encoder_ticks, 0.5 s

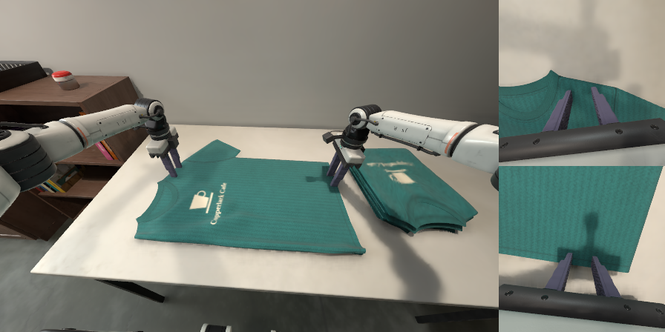R joints 90 30 -107 55 -80 76 -67, 601 -285 22, 0 0 -100, 100 0 0, 42. L joints 84 35 -95 51 -89 81 -74, 604 340 21, 0 0 -100, 100 0 0, 42. Torso joints 335. Base. Camera 152 6 508, 71 5 -70, 7 -100 0
3068,2395,828,2675,1135,2911,1290,42,3002,2442,969,2623,1038,2964,1207,42,335,0,0,2048

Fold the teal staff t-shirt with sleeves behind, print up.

3058,2391,827,2668,1133,2902,1287,42,2994,2438,968,2616,1037,2955,1205,42,335,0,0,2048
